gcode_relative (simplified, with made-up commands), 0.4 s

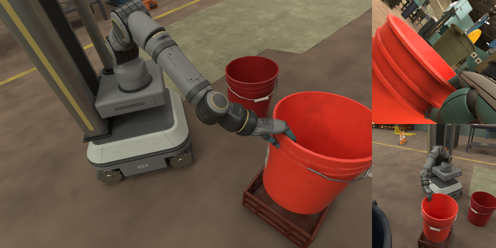R 457 -483 427, 34 -12 -93, 88 -30 36, 0, tips 11 36 103, 17 44 103, 2 49 104. Camera 224 -796 886, 1 71 -71, 98 -16 -15

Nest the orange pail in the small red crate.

G91 G1 X3.5 Y-0.2 Z0.1 A-0.1 B-0.1 C0.3 S0.0
M100 (thumb) 1.4 0.8 0.1
M100 (index) 0.5 1.5 1.4
